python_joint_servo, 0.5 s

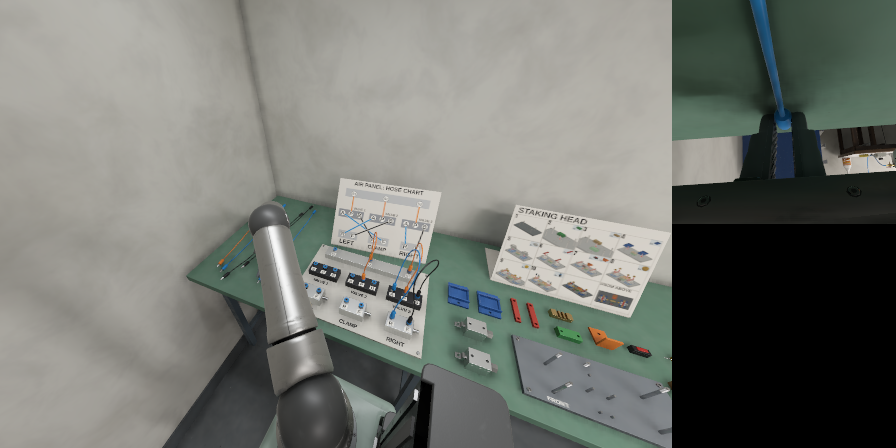R joints 45 66 -8 67 35 92 24, 458 -326 18, -2 76 -65, -100 -3 0, 11. Torso joints 507. Base. Head -67 39. Camera -33 71 730, 31 -71 -63, -92 -40 0
arm.servo_j([0.791, 1.150, -0.137, 1.174, 0.604, 1.602, 0.415])
arm.gripper.move(0.011)
torso.move(0.507)
base.move(0.000, 0.000, 0.000)
head.move(-1.161, 0.680)

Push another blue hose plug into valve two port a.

arm.servo_j([0.768, 1.063, -0.158, 1.251, 0.586, 1.558, 0.417])
arm.gripper.move(0.000)
